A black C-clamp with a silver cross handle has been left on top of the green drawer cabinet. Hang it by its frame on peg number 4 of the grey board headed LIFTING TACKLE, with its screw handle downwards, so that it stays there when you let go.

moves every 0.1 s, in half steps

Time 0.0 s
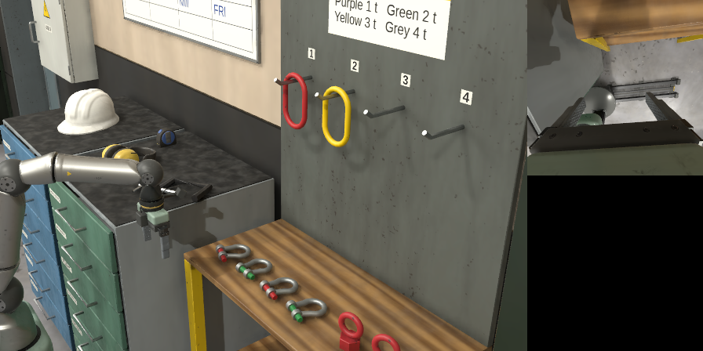C525 R419733634500600500556500417110e329674629

hold
R500496500
R500486500e500486500
R500474500e500472500
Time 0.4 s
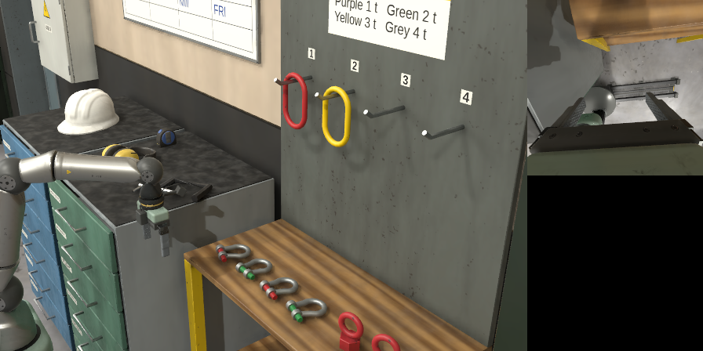C525 R419731634500600500556500417110e329673629

R500462500e500462500
R500454500e500460500
R500450500e500460500
R500456500e500460500
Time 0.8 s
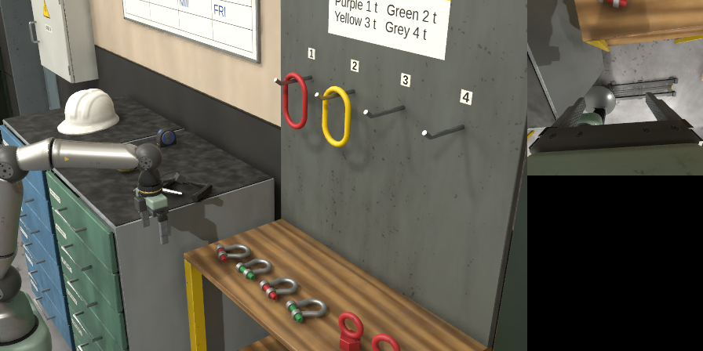C525 R419720634500600500556500417110e329664629

R500462500e500460500
R500462500e500460500
R500460500e500460500
R500460500e500460500
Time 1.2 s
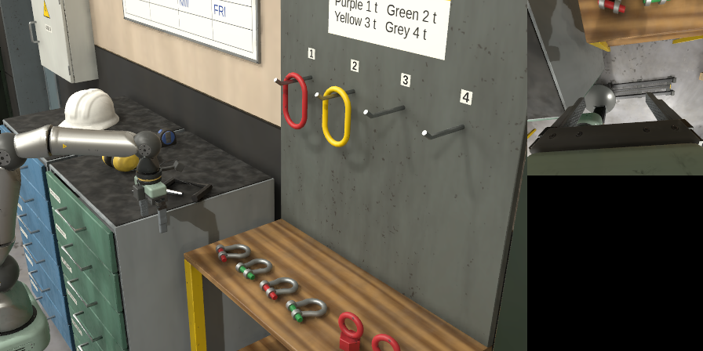C525 R419711634500600500556500417110e329655629

R500460500e500460500
R500460500e500460500
R500460500e500460500
R500462500e500460500
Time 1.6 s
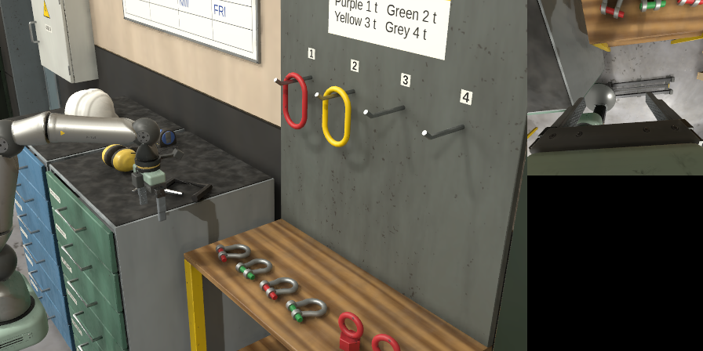C525 R419702634500600500556500417110e329646629

R500462500e500460500
R500464500e500460500
R500472500e500460500
R500486500e500474500
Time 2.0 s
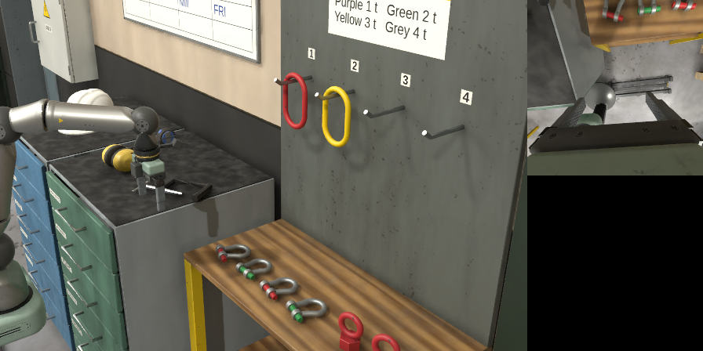C525 R419695634500600500556500417110e329638629

hold
hold
hold
hold
hold
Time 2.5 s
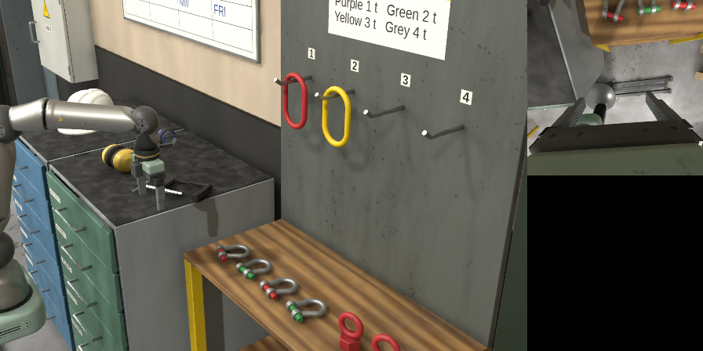C525 R419696634500600500556500417110e329637629

R500498519500506500500
R500496540499514498500
R499494565501524497500
R498492582501530497500
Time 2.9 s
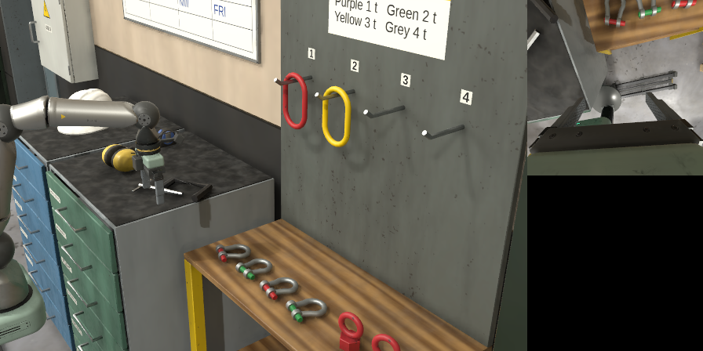C525 R419694645502600500544499410110e329636631

R497494592501532497500
R499496595501534497500
R499496595500534496500
R498500598500534496500
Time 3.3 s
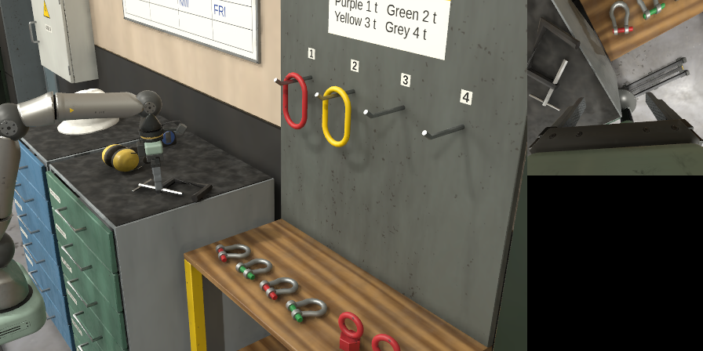C525 R418694666504600499520498402110e331637635

R498502598502534496500
R499502595502536496500
R499504595501536497500
R497508596501534497500
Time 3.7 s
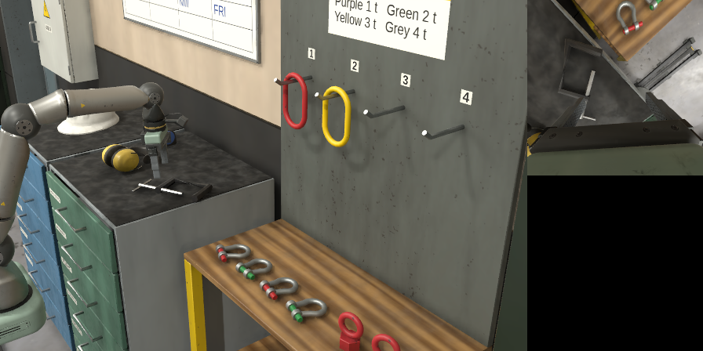C525 R418694688506600498492498400110e335640643

R497514596501534494500
R498516594501534494500
R497518589501532497500
R498522582501530497500
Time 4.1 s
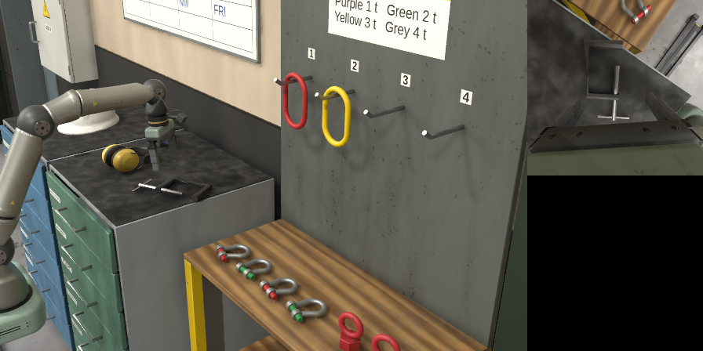C525 R418698708508600496467499406110e341644653

R499520565501526497500
R500516545501518497500
R501510523
R498504508502502499500
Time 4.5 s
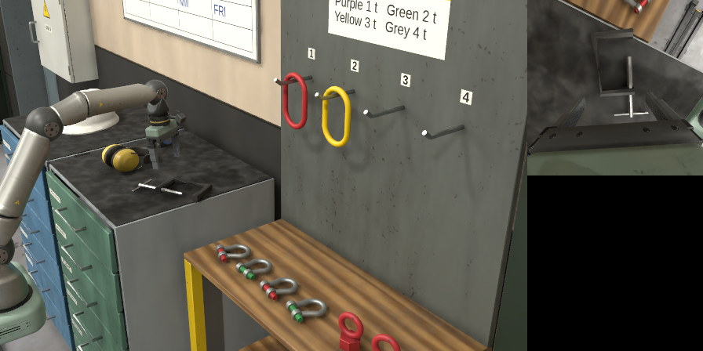C525 R417701717509599495457500410110e344648660

R500500500
hold
R503502498
R510510494
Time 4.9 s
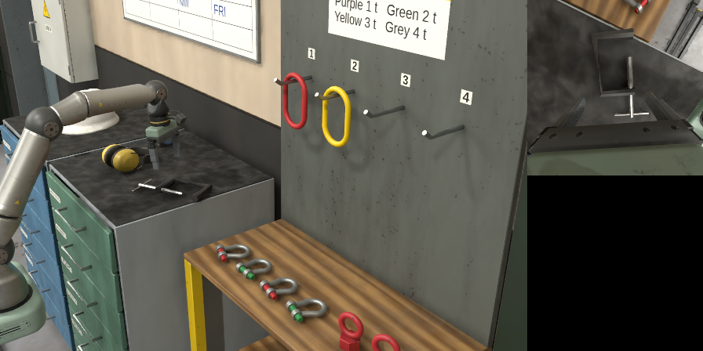C525 R418702716510599496457500410110e344648659

R520522490
R532536487500502500500
R540548484
R537556484
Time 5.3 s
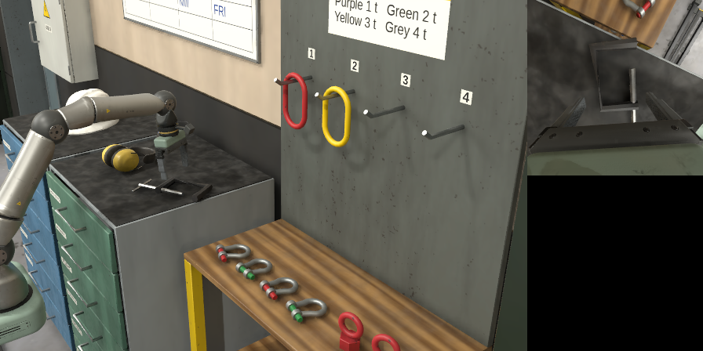C525 R425711713509599496456500410110e348650660

R529558486
R516550492500500500500
R508542497
R503532498
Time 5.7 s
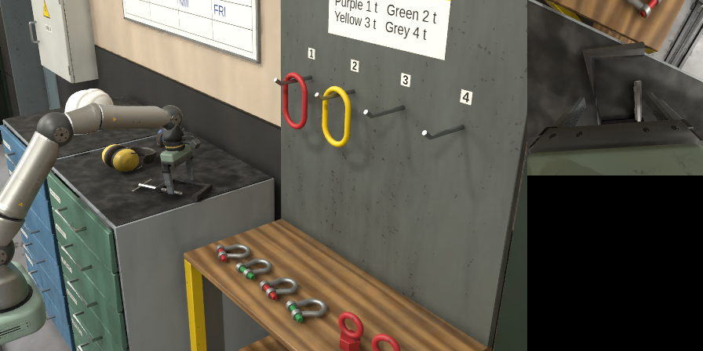C525 R428721712509599495456500410110e351652660

R502522499
R502512499
hold
hold
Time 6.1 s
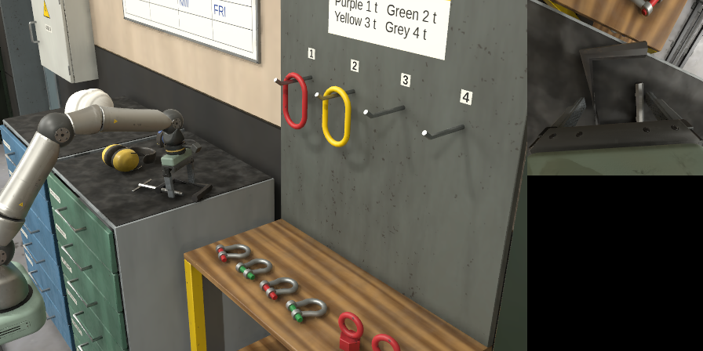C525 R429724711509599495456500410110e351652661

R499500498500500500460
R500500500500500500460
R500500500500500500460
R500500500500500500490
R500500500500500500490
R500500500500500500490
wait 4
R498482501
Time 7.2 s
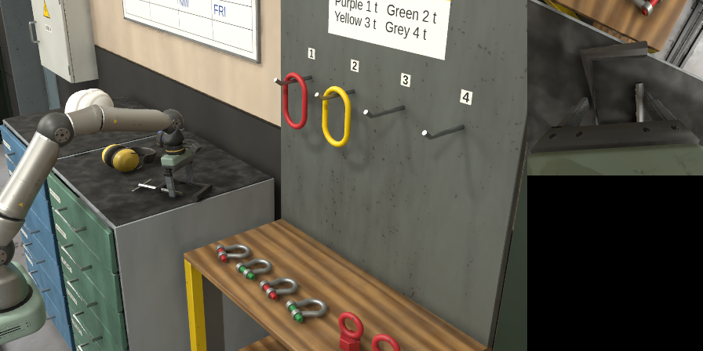C525 R429724711509599496456500410098e351652661

R498464501500498496500
R501442502502494485500
R504426502506490475500
R507424500507488470500
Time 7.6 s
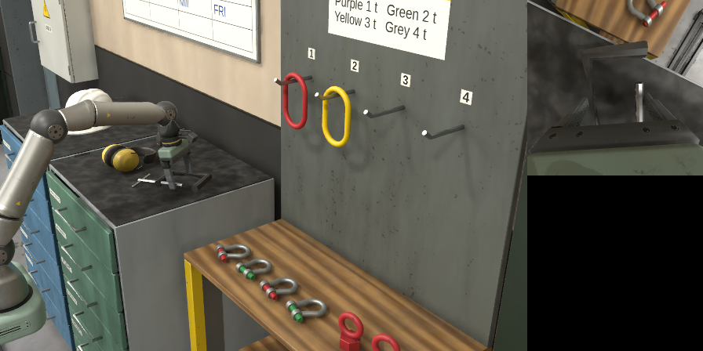C525 R429714712520598498460506408098e346649658

R512426497507486467500
R520426494506486465500
R523426492506486465500
R527430490507486467500
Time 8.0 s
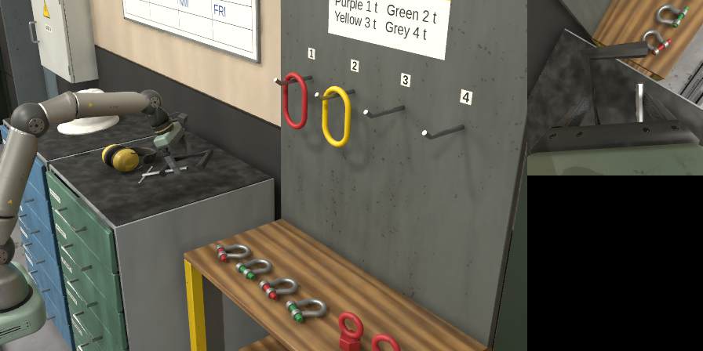C525 R434699711544590506474519405098e336642652

R532432487507486467500
R534432486507486467500
R534432486506486465500
R533432484506486465500
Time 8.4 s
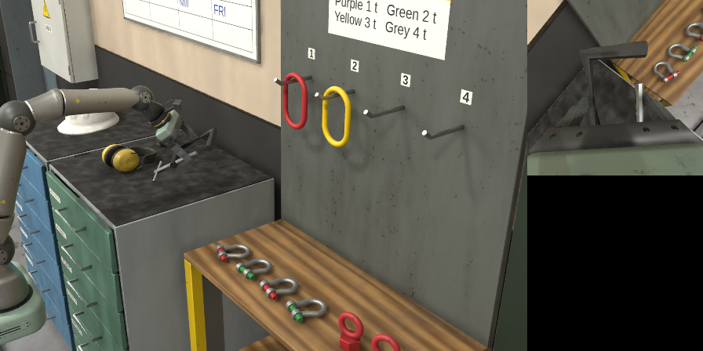C525 R441686708564575516491528404098e330639646

R534432486507486467500
R534432486507486467500
R534432486506486465500
R533430484506486465500
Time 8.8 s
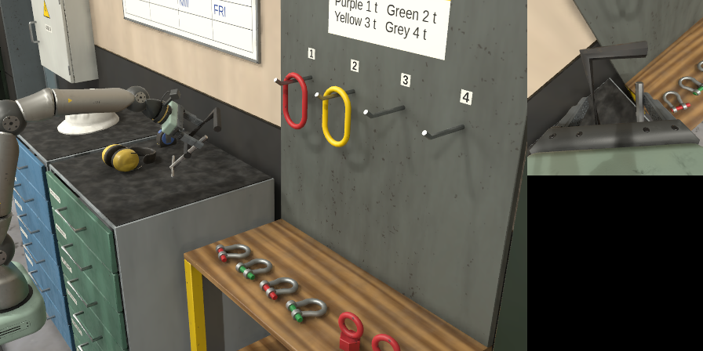C525 R449672705579556527509532406098e326637641

R531430485507486467500
R531430485507488467500
R529432486507488467500
R523440488507488470500
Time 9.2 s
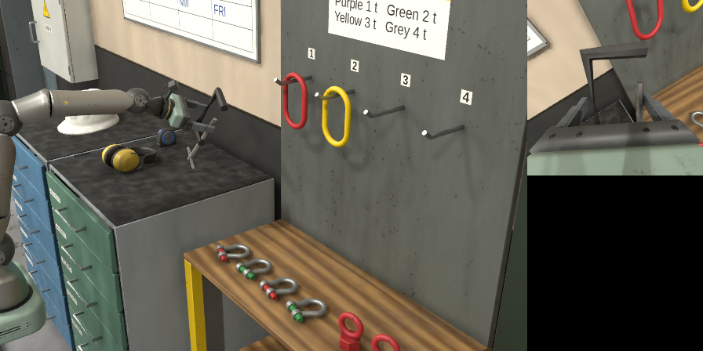C525 R456658702586533538527532409098e325636638

R520450487506490475500
R520456490505490478500
R518458491505492478500
R517460489504494481500
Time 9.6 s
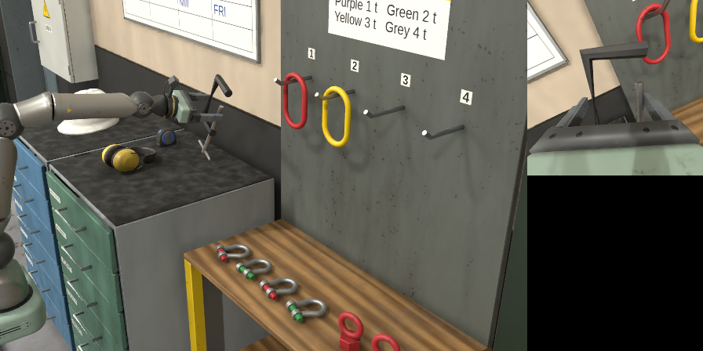C525 R461649700588517545539529413098e329637633

R512460493505492482500
R515458490504492481500
R519450488506490475500
R519446493507488474500
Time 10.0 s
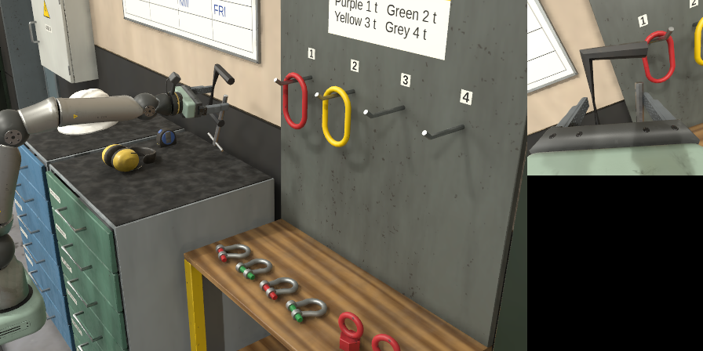C525 R464640699586502551549524416098e336639623

R519454488507490477500
R510466494504494483500e526514474
R503480498e509506492
R498490501503498498500e502502499
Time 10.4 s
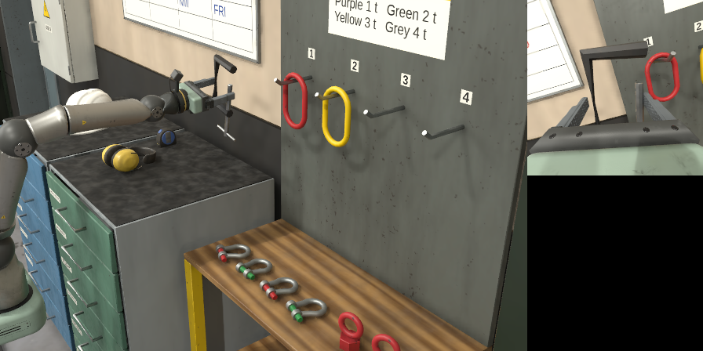C525 R467633697583491555556519419098e342642616

hold
hold
hold
hold
R499496498501500497500
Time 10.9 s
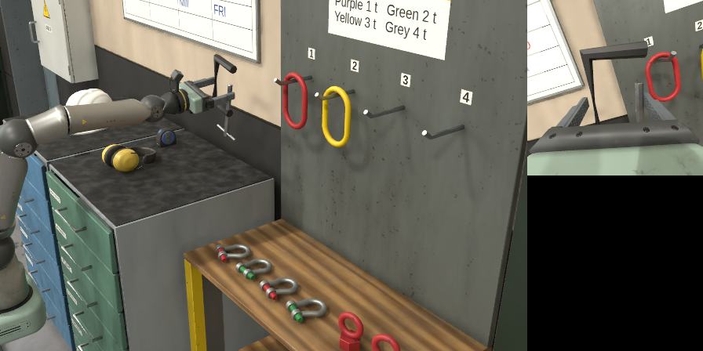C525 R468633697583491556556520420098e342642616

R497494499
hold
hold
hold
hold
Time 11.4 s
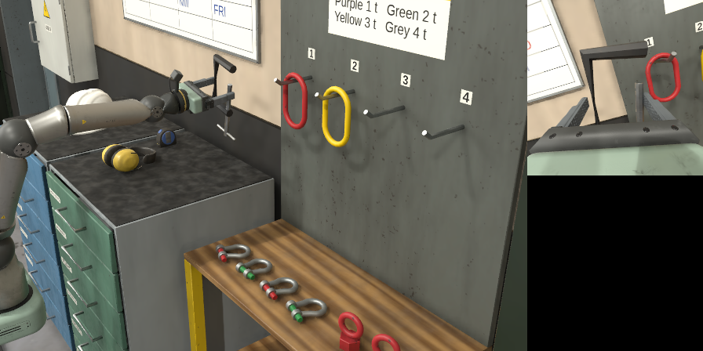C525 R467633697582490556557520420098e342642616

B500498500
B500494500
B500487500
B501480500
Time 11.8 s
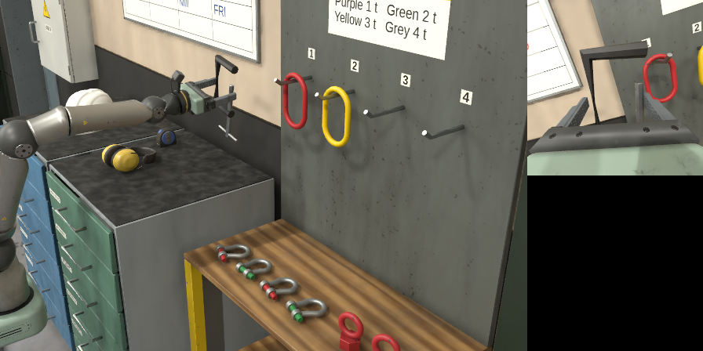C525 R469633694582490556557520420098e343642614

B501474500
B500468501
B501462501
B501457500
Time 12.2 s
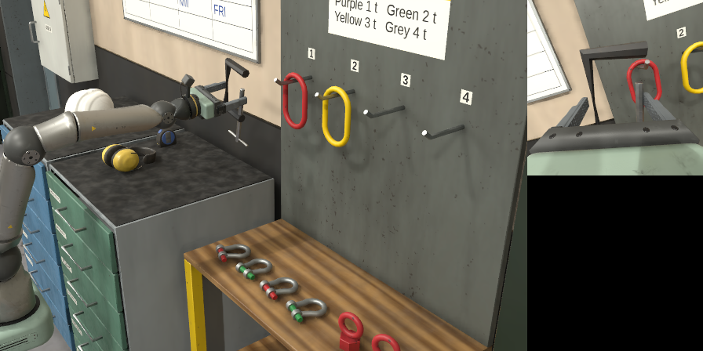C525 R478633682582490556557520420098e352642603

B501452500
B501447501
R500496500502500499500 B501443501
B502440501
